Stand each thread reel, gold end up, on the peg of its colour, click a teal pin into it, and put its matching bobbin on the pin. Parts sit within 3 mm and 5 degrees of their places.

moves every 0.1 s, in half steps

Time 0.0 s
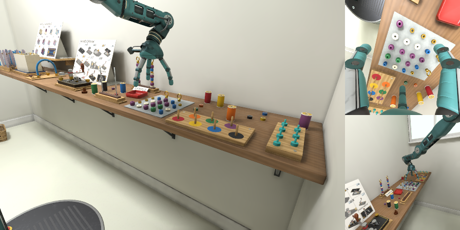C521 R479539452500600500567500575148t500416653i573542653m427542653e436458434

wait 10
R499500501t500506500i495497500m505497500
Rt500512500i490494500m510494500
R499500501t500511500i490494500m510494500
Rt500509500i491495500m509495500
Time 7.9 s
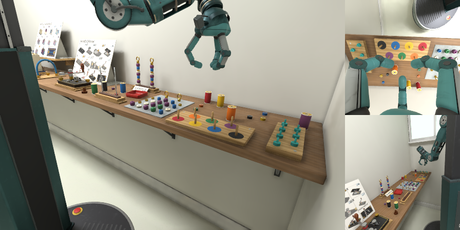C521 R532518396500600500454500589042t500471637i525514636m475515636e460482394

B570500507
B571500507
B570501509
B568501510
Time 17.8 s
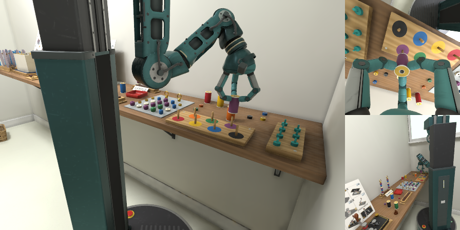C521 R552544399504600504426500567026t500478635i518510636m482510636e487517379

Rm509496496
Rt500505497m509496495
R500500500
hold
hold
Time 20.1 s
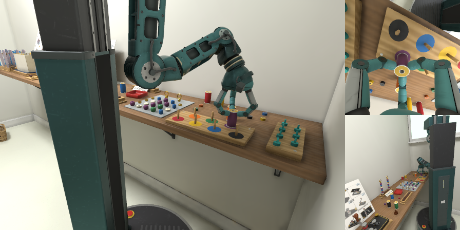C521 R552556399503600504425500566028t500477635i518511636m481511636e482517377

Rt500498500i502501500m499501500
R500496500t500498500i502501500m498501500
R500490500t500494500i506504500m494503500
R500480500500502500500t500495501
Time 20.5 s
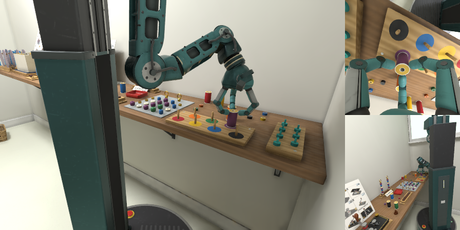C521 R552554399504600504425500566037t500472635i522513636m477513636e483517377

R502470497500504500500t500497501
R514470488500510500500t500499501
R526476474499520502500
R539484462498528503500
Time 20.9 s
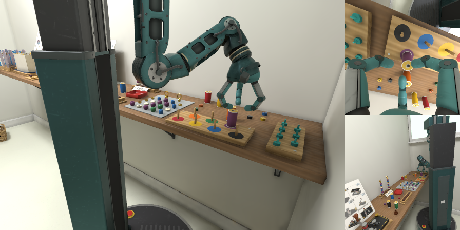C521 R556548395504600504433500574043t500470636i525515636m475515636e487517379

R549494452498534503500
R554500448499536502500
R555500446499536502500
R555498446499536502500
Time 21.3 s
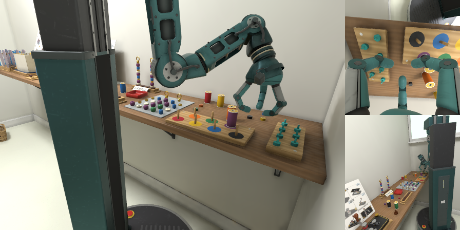C521 R568548384502600503454499589043t500470636i526515636m475515636e498517383

R555498446499538502500
R554500445498538503500
R555500446496536502500
R553504449497534500500
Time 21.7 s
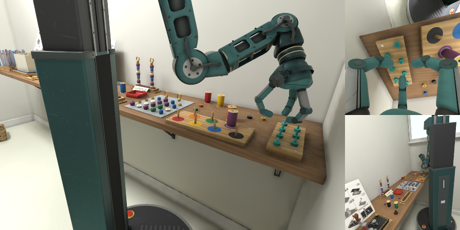C521 R579548372501600501480499598043t500470636i526515636m475515636e512515384

R548512453497532500500
R534524466497528500500
R521532478497522500500
R509532491498512499500
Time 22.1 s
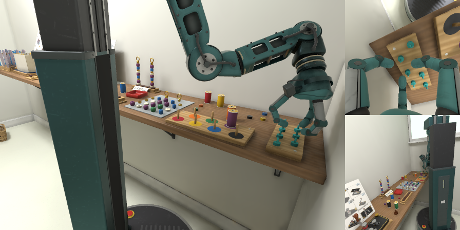C521 R586553366500600500498500600043t500470636i526515636m475515636e521512382

R504524498
R500514500
R500506500500500500500
R500502500
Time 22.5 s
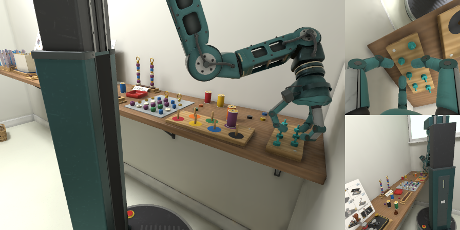C521 R586556366500600500500500600043t500470636i526515636m475515636e521512382

hold
hold
R500512500t500506500i496498500m504498500
R500524497
R501532496i496498500m504498500
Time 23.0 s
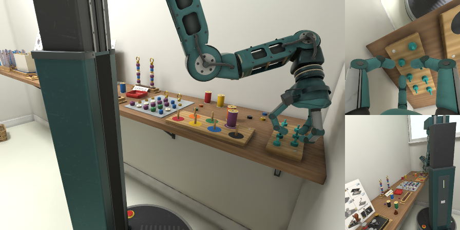C521 R586559365501600500500500600036t500474636i523513636m477513636e521512382

R501534498502502501500t500503500i496497500m504498500
R500530500t500502500
R500520500500500500500t500500499i498499499m502499499
Rt500504497i493496496m507496496
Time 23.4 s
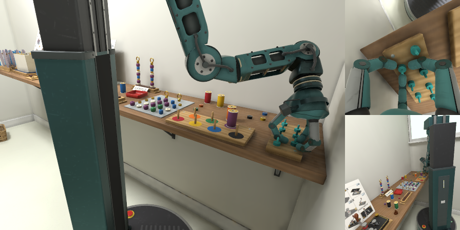C521 R586565365500600500501500600029t500477636i519511636m480511636e521512382

Rt500499500i499499500m501499500
Rt500503499i494497498m505497498
Rt500499502i503502502m497501502
Rt500501502i499500502m500500502
Rt500504501i498499502m502499502
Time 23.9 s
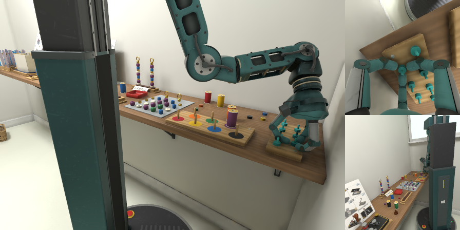C521 R586565365500600500500500600023t500479636i517510636m483510636e520512382

R502498501
Rt500505500i496498500m504498500
Rt500504500i496497500m504497500
R501500498t500504500i496497500m504497500
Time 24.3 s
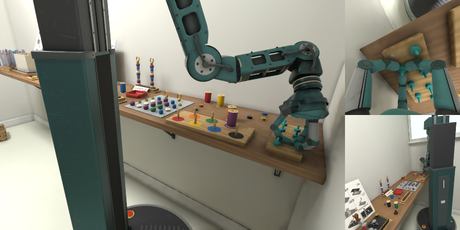C521 R586565365500600500500500600016t500484636i513508637m486508636e521512382

Rt500501499i497499498m502499498
Rt500504496i493496494m507496494
R500500500t500508494i489493490m511494490
R500486500t500509494i488493491m512493491
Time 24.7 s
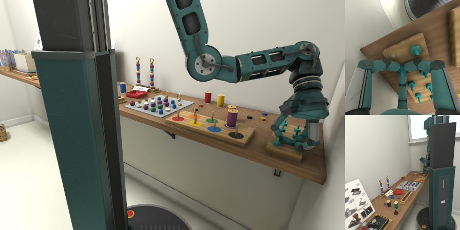C521 R586565365500600500500500600012t500485635i512507636m488507636e521512382

R500472500500498500500t500508495
R499458502500492500500
R494450505500482500500
R485444514500474500500
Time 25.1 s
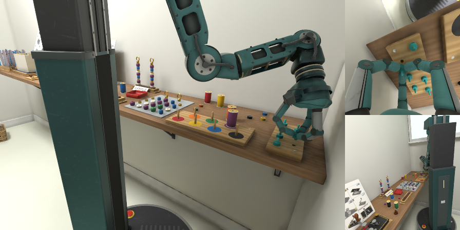C521 R586556366500600500494500600012t500485635i512507636m488507636e520512382

R477442523500468500500
R467446533500466500500
R458456541500466500500
R451468548499466502500
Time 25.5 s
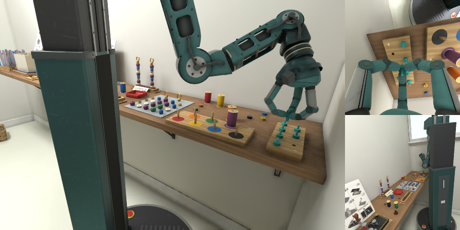C521 R579545372501600500470500595012t500485635i512507636m488507636e514514383

R447478551499464502500
R446488552502464501500
R445494554502466501500
R445496554502466501500
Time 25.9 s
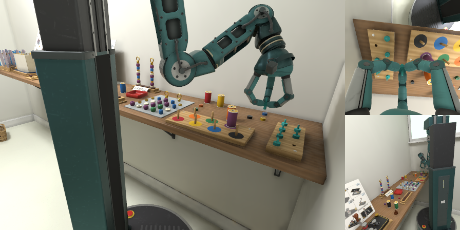C521 R568542383501600499446501584012t500485635i512507636m488507636e502517384

R445498554502466501500
R447502553502466501500
R451504548502468501500
R461510538502472501500
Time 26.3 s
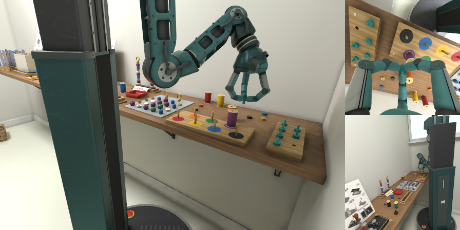C521 R556542394500600500427500568012t500485635i512507636m488507636e492518382

R472516529500478500500
R484520516500488500500
R494520505502494501500
R500514500
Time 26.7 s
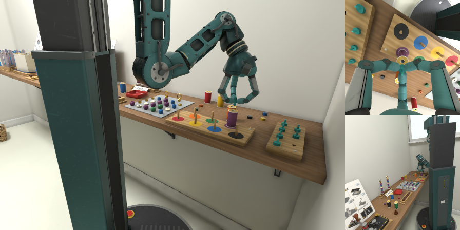C521 R552546398500600500420500560012t500485635i512507636m488507636e487517379

R503508500
R500504500
R500502500
hold
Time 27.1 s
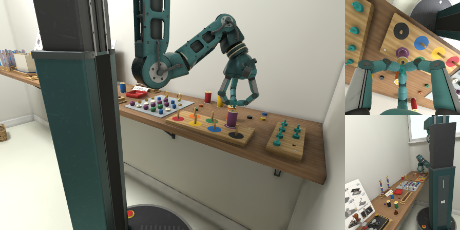C521 R552547398500600500420500560012t500485636i512507636m488507636e487517379

hold
R500502500497500500500
R497508500494500501500
R497510500493500503500
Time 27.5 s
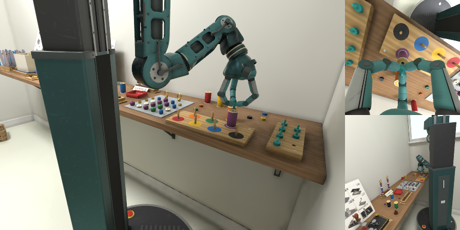C521 R552547398500600498420501560012t500485636i512507636m488507636e487517379

R499512502
R500512500
R500512500i488492490m511493492
R501510498
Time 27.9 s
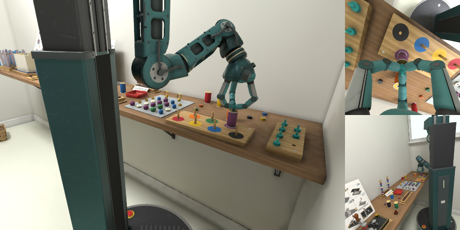C521 R552550398499600496420501560012t500485636i512507636m488507636e487517379

R500512500
R500514500
R501514498
R501516498
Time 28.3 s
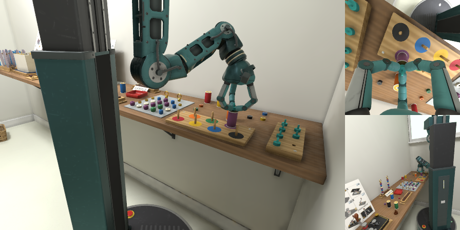C521 R552552398499600497420501560013t500485635i512507636m487507636e486517379

R501518498
R500516500
R500512500
R500510500
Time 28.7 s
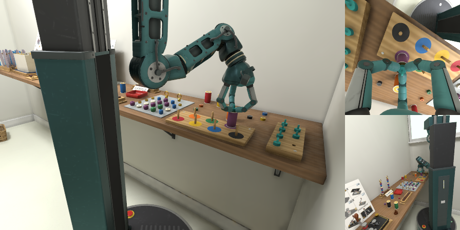C521 R552553398499600497420501560012t500485635i512507635m488507635e486517378

R500504500
R500500500
R500496500
R500494500
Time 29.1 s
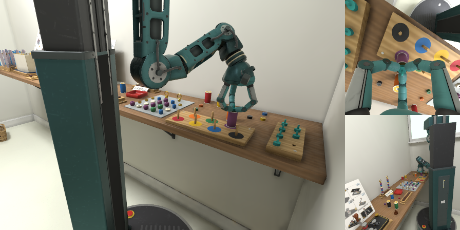C521 R552552398499600497420501560012t500485635i512507636m488507635e486517379

hold
hold
hold
R500502500t500506496i491494493m508495494
R500504500t500502499i497498498m503498498
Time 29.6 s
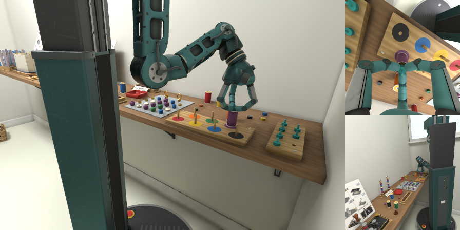C521 R552552398499600496420501560012t500485635i512507636m488507635e486517379

R500504500t500499500i501500500m499500500
R500500500t500498500
R500486500t500498500i502501500m499501500
R500468503t500498500i502501500m498501500
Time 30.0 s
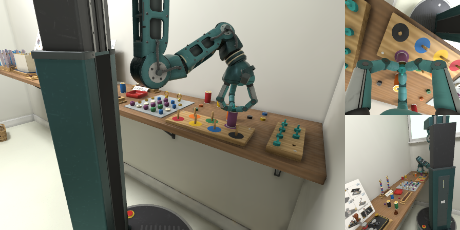C521 R552551398499600496420501560016t500483636i514508636m486508636e486517379

R498452513500492500500t500495500i506503500m494503500
R495446528502484501500t500489500i510506500m489506500
R485456558503476500500t500490501i510506500
R479474585503470500500
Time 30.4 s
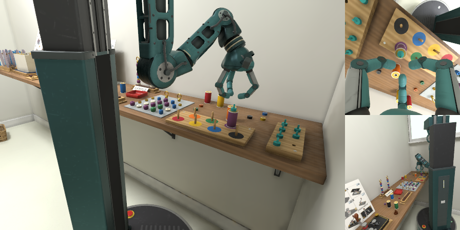C521 R551541405500600497414501551035t500473636i522513636m478513636e491518381

R477488601502466501500
R476498606502466501500t500499500
R476502606503466502500
R476502599504468501500
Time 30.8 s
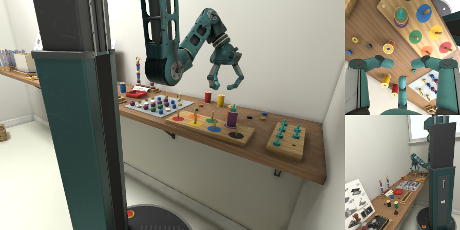C521 R546540424500600498405501531041t500471637i525515636m475514636e495517388

R480502587504472501500
R485506570503478500500
R489514546502484501500
R494518525502488501500
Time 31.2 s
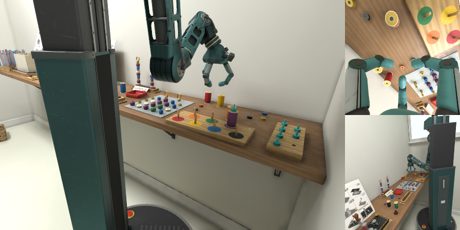C521 R542541442500600499401500511042t500471636i525515636m475514636e497516394

R497514510
hold
hold
hold
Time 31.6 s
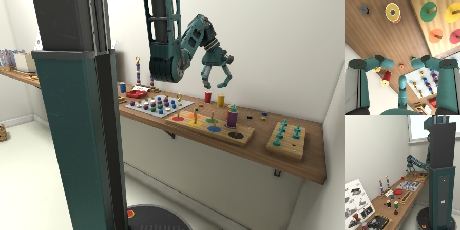C521 R542543443500600500400500509042t500471637i525515636m475514636e497516394

hold
B493500500
B481500500
B468500500
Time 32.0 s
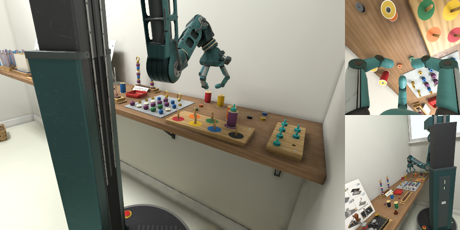C521 R538543443499600500400499509042t500471637i525515636m475514636e493516394

B457500500
B447500499
B441500499
B437500500
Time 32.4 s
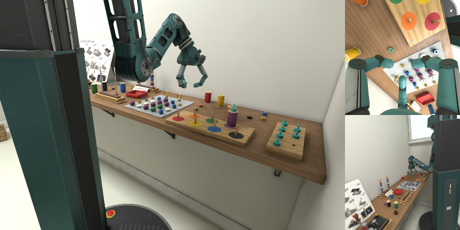C521 R514543443500600500400500509042t500471637i525515636m475514636e472516393

B436500500
B438500500
B443500500
B451500500
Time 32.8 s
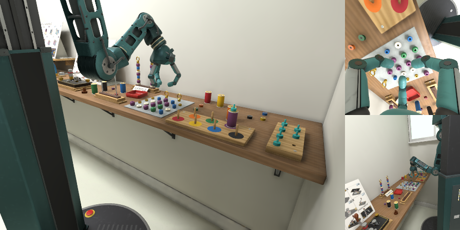C521 R487543443500600500400500509042t500471637i525515636m475514636e446516393

B461500500
B474500500
B487500500
B498500505
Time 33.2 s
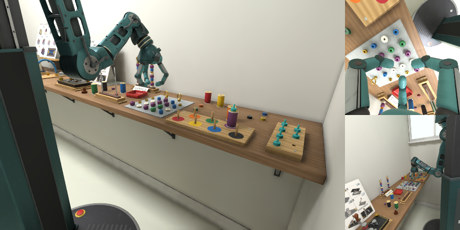C521 R478543443501600500400501509042t500471637i525515636m475514636e434516393

B506500517
B511500533
B514501548
R499500502 B517501560
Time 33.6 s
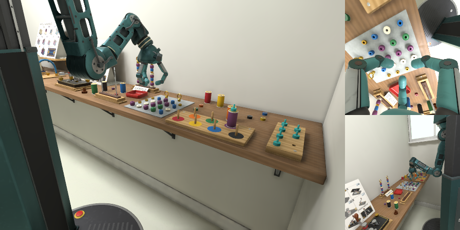C521 R477543449500600500400500500042t500471637i525515636m475514636e436516396

B519501567
R500500503 B521501571
R501500501500498500500 B521502573
B521502570
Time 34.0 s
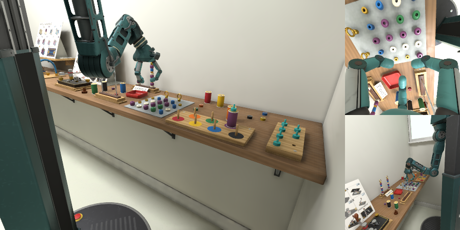C521 R469543464500600500403500476042t500471637i525515636m475514636e441516402

B519501563
B516501552
B512501541
B507501526
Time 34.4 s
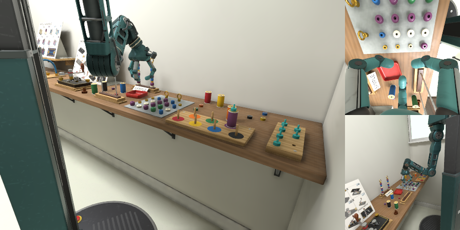C521 R462543473500600500407500462042t500471637i525515636m475514636e444516408

B503500511
R501498497500502500500
hold
hold
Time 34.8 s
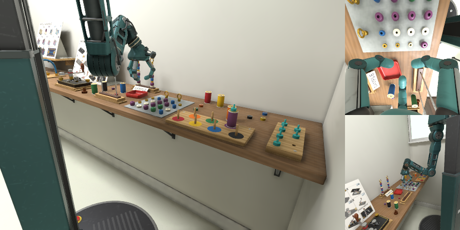C521 R462543473500600500407500462042t500471637i525515636m475514636e445516409

hold
R498488505t500498500i502501500m497502500
R490478512t500497501i503502501m496502501
R476478528
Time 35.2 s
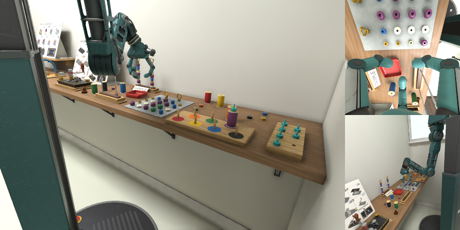C521 R460540475500600500407500462046t500469637i527516637m473516636e444516411

R466488547500498500500
R453496565t500499500
R445498576500498500500
R440500580500498500500
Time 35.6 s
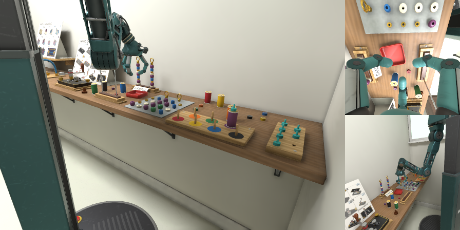C521 R450539489501600499408500461049t500467637i528516637m472516637e441513423

R438500581501496502500
R438502581
R440508580
R445520576502498499500
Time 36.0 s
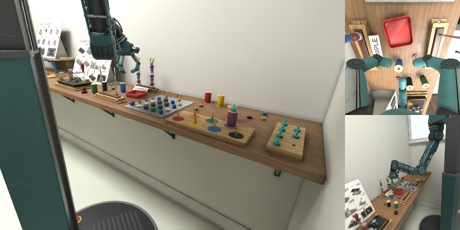C521 R439540505500600499409500460049t500467637i528516637m472516637e435506438

R451532566
R467544544503498501500
R483550524
R493544508
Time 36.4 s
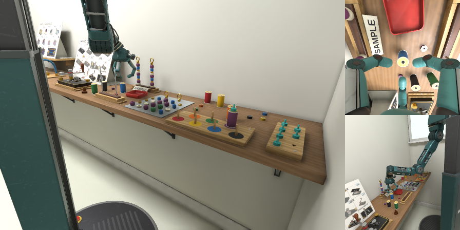C521 R431550515501600499409500458049t500467637i528516637m472516637e431500445

R498530501
R500516500
hold
hold
